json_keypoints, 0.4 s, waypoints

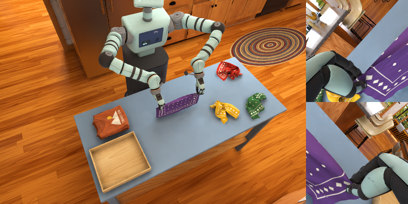R 569 -147 1000, 0 0 -100, 100 2 0, 0, tips 13 30 105, 17 42 105, 5 41 105. L 565 141 1001, 0 -1 -100, -100 -1 0, 0, tips 14 -34 103, 17 -46 104, 4 -47 104. Base. Camera 1184 -519 2098, -50 26 -82, 42 91 3
{"right": {"points": [568.7, -147.2, 1119.7, 559.0, -147.5, 999.6, 579.0, -147.2, 999.7], "thumb": [12.8, 30.2, 104.5], "index": [17.0, 41.6, 105.3], "middle": [4.7, 41.4, 105.4]}, "left": {"points": [565.5, 142.2, 1120.6, 555.4, 141.2, 1000.6, 575.4, 141.4, 1000.6], "thumb": [13.8, -33.9, 103.0], "index": [17.5, -46.3, 104.4], "middle": [3.8, -46.6, 103.8]}, "base": [0.0, 0.0, 0.000]}

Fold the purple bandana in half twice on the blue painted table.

{"right": {"points": [568.5, -148.5, 1104.6, 562.6, -148.4, 984.4, 582.6, -148.1, 985.0], "thumb": [14.9, 51.4, 96.1], "index": [16.2, 26.3, 98.3], "middle": [4.3, 34.2, 101.6]}, "left": {"points": [565.4, 142.6, 1103.6, 559.2, 142.4, 983.3, 579.2, 142.7, 983.9], "thumb": [14.6, -49.3, 96.3], "index": [17.0, -36.0, 100.1], "middle": [3.9, -43.3, 102.4]}, "base": [0.0, -0.1, 0.000]}
